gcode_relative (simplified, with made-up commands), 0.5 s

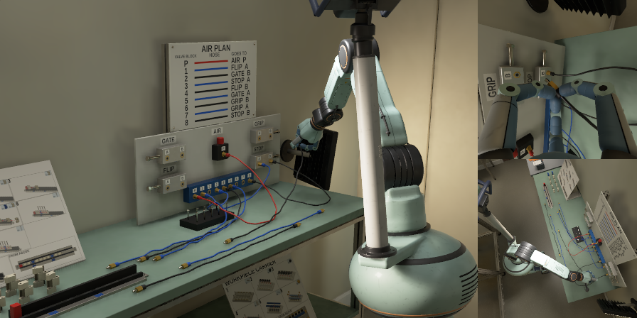R 567 -390 197, 72 -25 -65, -53 41 -74, 8, tips 0 -12 129, 12 5 132, -11 3 132. Base. Camera -790 1548 659, 63 -74 -21, -76 -65 1

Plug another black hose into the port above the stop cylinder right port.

G91 G1 X67.7 Y-0.5 Z21.8 A-9.6 B-2.1 C22.5 S0.0
